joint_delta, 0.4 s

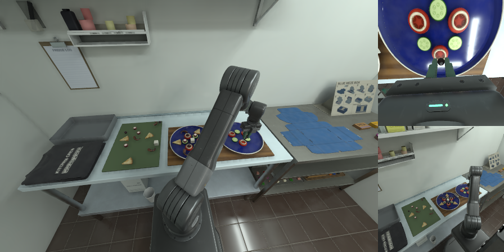R joints 44 54 67 0 59 -44, 451 -467 91, 0 0 -100, 1 -100 0, 18. Torso joints 520. Base. Head -7 42. Camera -85 -13 718, 74 -9 -67, -12 -99 0

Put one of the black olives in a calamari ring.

R498498504499497503499 B500500500 E501500
